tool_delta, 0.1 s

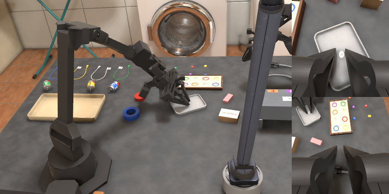R 266 657 1071, -56 82 11, 22 2 97, 12. L 45 753 984, 55 83 -8, -19 3 -98, 17. Camera 769, -7 59 81, 99 13 0

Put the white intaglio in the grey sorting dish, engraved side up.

R500500500 L503500494500500500501
